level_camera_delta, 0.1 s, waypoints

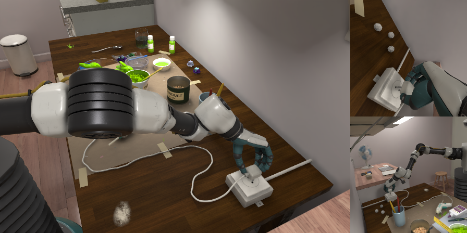R 227 572 455, 18 89 -41, 92 0 40, 32, tips 16 22 124, 21 69 125, 4 70 125, -13 67 122, -28 66 109. Camera 662, 1 65 76, 100 -1 0

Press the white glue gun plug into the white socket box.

R501503500501500500486t500532489i499481494m501490497r500495498l500500500
